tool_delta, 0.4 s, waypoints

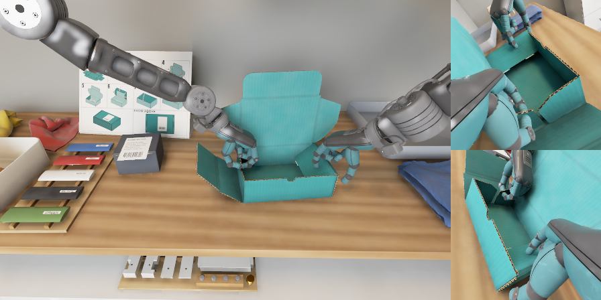R 260 405 505, -5 100 5, -70 -7 71, 40, tips 15 10 124, 15 86 125, 6 43 74, -10 40 66. L 38 434 558, 1 100 -9, -100 0 -8, 0, tips 18 -37 105, 19 -52 107, 6 -45 62, -10 -44 55. Base. Camera 471, -1 55 83, 100 1 0

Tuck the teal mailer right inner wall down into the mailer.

R496500504505501486477t501520498i502478499m500500497r500501498 L499503509499501500501t502481490i504519487m500500501r500500500 B500500500
